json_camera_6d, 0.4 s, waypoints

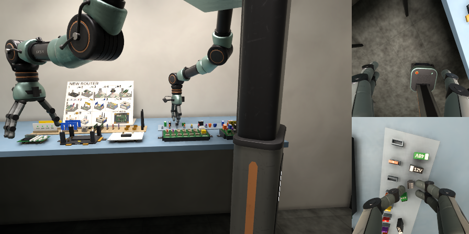R 6 12 1274, 0 97 23, -32 -21 92, 20, tips 0 -19 145, 12 18 147, -12 18 146. L -457 34 702, 1 98 21, 49 -19 85, 126, tips 0 75 145, 12 -74 147, -12 -74 147. Base. Camera 334, -1 -98 -21
{"right": {"position": [0.006, 0.012, 1.274], "rotation": [-0.946, 0.077, -0.313, -0.323, -0.212, 0.922], "gripper": 0.020, "thumb": [0.000, -0.019, 0.145], "index": [0.012, 0.018, 0.147], "middle": [-0.012, 0.018, 0.146]}, "left": {"position": [-0.457, 0.034, 0.702], "rotation": [-0.873, -0.093, 0.478, 0.487, -0.191, 0.852], "gripper": 0.126, "thumb": [0.000, 0.075, 0.145], "index": [0.012, -0.074, 0.147], "middle": [-0.012, -0.074, 0.147]}, "base": [0.000, 0.000, 0.000]}

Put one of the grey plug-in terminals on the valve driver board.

{"right": {"position": [0.006, 0.030, 1.278], "rotation": [-0.948, 0.076, -0.308, -0.317, -0.212, 0.924], "gripper": 0.013, "thumb": [0.000, -0.015, 0.145], "index": [0.012, 0.014, 0.147], "middle": [-0.012, 0.014, 0.146]}, "left": {"position": [-0.457, 0.034, 0.702], "rotation": [-0.873, -0.094, 0.478, 0.487, -0.192, 0.852], "gripper": 0.126, "thumb": [0.000, 0.075, 0.145], "index": [0.012, -0.074, 0.147], "middle": [-0.012, -0.074, 0.147]}, "base": [0.000, 0.000, 0.000]}
